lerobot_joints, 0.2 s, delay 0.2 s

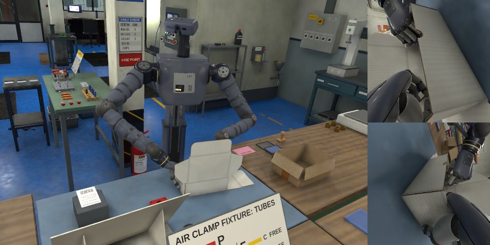R joints 62 41 -99 89 99 -14 -81, 546 -82 20, 53 15 -83, -15 99 8, 4, tips 14 39 123, 21 57 124, 4 58 124, -12 59 121, -28 60 109. L joints 22 35 -53 107 4 -49 -12, 538 122 40, 59 31 -75, -46 89 0, 0, tips 16 -38 105, 19 -52 109, 7 -45 62, -10 -43 56, -22 -41 51. Torso joints 813. Base. Camera 1613 -344 851, -89 21 -41, 20 98 6
{"right_j1.pos": 62.0, "right_j2.pos": 41.0, "right_j3.pos": -99.0, "right_j4.pos": 89.1, "right_j5.pos": 99.2, "right_j6.pos": -14.0, "right_j7.pos": -81.2, "right_grip.pos": 4, "right_thumb_x.pos": 14.2, "right_thumb_y.pos": 38.7, "right_thumb_z.pos": 122.7, "right_index_x.pos": 21.4, "right_index_y.pos": 57.1, "right_index_z.pos": 124.1, "right_middle_x.pos": 4.1, "right_middle_y.pos": 58.3, "right_middle_z.pos": 123.7, "right_ring_x.pos": -12.1, "right_ring_y.pos": 58.8, "right_ring_z.pos": 121.4, "right_little_x.pos": -27.6, "right_little_y.pos": 60.4, "right_little_z.pos": 109.0, "left_j1.pos": 22.5, "left_j2.pos": 34.7, "left_j3.pos": -53.2, "left_j4.pos": 107.0, "left_j5.pos": 4.2, "left_j6.pos": -49.0, "left_j7.pos": -11.8, "left_grip.pos": 0, "left_thumb_x.pos": 16.0, "left_thumb_y.pos": -38.5, "left_thumb_z.pos": 104.8, "left_index_x.pos": 18.9, "left_index_y.pos": -52.5, "left_index_z.pos": 108.5, "left_middle_x.pos": 6.7, "left_middle_y.pos": -44.7, "left_middle_z.pos": 62.2, "left_ring_x.pos": -9.9, "left_ring_y.pos": -43.2, "left_ring_z.pos": 55.8, "left_little_x.pos": -21.7, "left_little_y.pos": -41.5, "left_little_z.pos": 51.1, "t1.pos": 813.5, "forward.pos": 0.0, "left.pos": 0.0, "turn_left.pos": 0.0}

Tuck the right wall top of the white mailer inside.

{"right_j1.pos": 57.0, "right_j2.pos": 43.1, "right_j3.pos": -90.7, "right_j4.pos": 86.6, "right_j5.pos": 108.0, "right_j6.pos": -19.4, "right_j7.pos": -94.9, "right_grip.pos": 0, "right_thumb_x.pos": 18.1, "right_thumb_y.pos": 67.9, "right_thumb_z.pos": 108.7, "right_index_x.pos": 20.2, "right_index_y.pos": 43.2, "right_index_z.pos": 118.1, "right_middle_x.pos": 4.3, "right_middle_y.pos": 54.3, "right_middle_z.pos": 121.2, "right_ring_x.pos": -11.8, "right_ring_y.pos": 55.0, "right_ring_z.pos": 120.0, "right_little_x.pos": -26.8, "right_little_y.pos": 59.5, "right_little_z.pos": 109.0, "left_j1.pos": 24.6, "left_j2.pos": 30.2, "left_j3.pos": -54.2, "left_j4.pos": 103.4, "left_j5.pos": 3.5, "left_j6.pos": -50.2, "left_j7.pos": -12.4, "left_grip.pos": 0, "left_thumb_x.pos": 19.2, "left_thumb_y.pos": -56.2, "left_thumb_z.pos": 93.8, "left_index_x.pos": 23.5, "left_index_y.pos": -35.2, "left_index_z.pos": 95.1, "left_middle_x.pos": 6.6, "left_middle_y.pos": -44.7, "left_middle_z.pos": 63.0, "left_ring_x.pos": -10.0, "left_ring_y.pos": -42.6, "left_ring_z.pos": 56.0, "left_little_x.pos": -21.4, "left_little_y.pos": -41.5, "left_little_z.pos": 51.1, "t1.pos": 813.2, "forward.pos": 0.0, "left.pos": 0.0, "turn_left.pos": 0.0}
